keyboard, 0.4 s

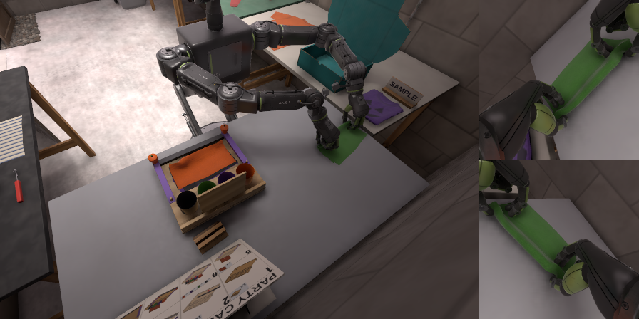R 364 710 561, 1 100 -1, 82 -1 -57, 27, tips 16 27 124, 23 68 125, 6 70 125, -10 40 65, -22 39 59. L 500 710 679, -1 100 1, -45 -1 89, 23, tips 16 -30 123, 24 -68 125, 6 -69 124, -10 -40 64, -21 -39 58. Base. Camera 725, 1 83 56, 100 -1 0

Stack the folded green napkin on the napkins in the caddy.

R> z2 thumb -1 -8 2 index 0 3 1 middle 0 1 1 ring 0 0 3 little 0 -1 2 L> a1 w1 x14 thumb 0 -2 1 index 0 2 0 middle 0 3 0 ring 0 0 -4 little 1 -1 -2
